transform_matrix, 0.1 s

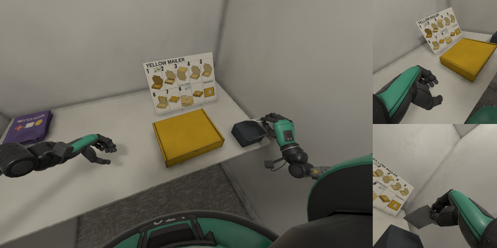R 406 -427 178, 88 -6 -47, 47 -1 88, 0, tips 15 43 124, 22 54 125, 4 54 125, -12 50 121, -28 51 109. L 367 205 177, -10 -37 -93, -97 23 1, 30, tips 15 -24 125, 21 -70 126, 4 -69 125, -12 -70 122, -27 -73 109. Base. Head -11 49. Camera 86 -16 626, 63 -13 -77, -20 -98 0
right matrix: 0.058 0.473 0.879 0.406 0.998 -0.015 -0.058 -0.427 -0.015 0.881 -0.473 0.178; gripper: 0.000; thumb: 0.015 0.043 0.124; index: 0.022 0.054 0.125; middle: 0.004 0.054 0.125; ring: -0.012 0.050 0.121; little: -0.028 0.051 0.109
left matrix: -0.213 -0.972 -0.095 0.367 -0.900 0.233 -0.368 0.205 0.380 0.008 -0.925 0.177; gripper: 0.030; thumb: 0.015 -0.024 0.125; index: 0.021 -0.070 0.126; middle: 0.004 -0.069 0.125; ring: -0.012 -0.070 0.122; little: -0.027 -0.073 0.109
base: 0.000 0.000 0.000
head: -0.200 0.849

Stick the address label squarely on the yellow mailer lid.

right matrix: 0.059 0.477 0.877 0.407 0.998 -0.015 -0.058 -0.427 -0.014 0.879 -0.477 0.183; thumb: 0.016 0.056 0.119; index: 0.021 0.045 0.122; middle: 0.004 0.049 0.123; ring: -0.012 0.051 0.121
left matrix: -0.211 -0.973 -0.095 0.367 -0.900 0.232 -0.369 0.205 0.381 0.008 -0.924 0.176; ring: -0.012 -0.071 0.122
